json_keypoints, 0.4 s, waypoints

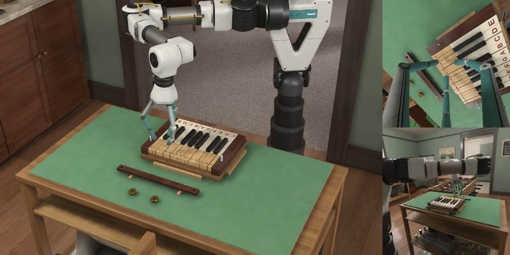R 404 -509 103, -2 -6 -100, 5 100 -6, 48, tips 0 -31 199, 26 15 199, -26 15 200. Base. Camera 1845 -456 1072, -84 2 -54, 4 100 -3
{"arm": {"points": [405.9, -502.8, 223.0, 402.1, -543.4, 105.2, 405.4, -475.5, 101.3], "thumb": [0.0, -30.6, 199.4], "index": [26.3, 14.9, 199.4], "middle": [-26.3, 15.3, 199.7]}, "base": [0.0, 0.0, 0.000]}

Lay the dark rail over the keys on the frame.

{"arm": {"points": [470.5, -518.3, 223.2, 488.4, -553.6, 104.9, 455.7, -493.9, 101.8], "thumb": [0.0, -30.4, 199.7], "index": [26.3, 15.1, 199.7], "middle": [-26.5, 15.2, 199.6]}, "base": [0.0, 0.1, 0.000]}
